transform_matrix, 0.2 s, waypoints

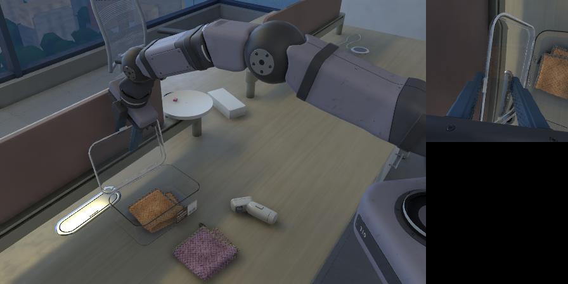R 553 -495 210, 23 -39 -89, -54 71 -45, 48. Camera 438 323 758, -11 -81 -58, -99 14 0
matrix: -0.809 -0.540 0.232 0.553 -0.586 0.712 -0.388 -0.495 0.044 -0.450 -0.892 0.210; gripper: 0.048

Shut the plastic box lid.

matrix: -0.809 -0.539 0.236 0.514 -0.587 0.710 -0.390 -0.443 0.043 -0.454 -0.890 0.213
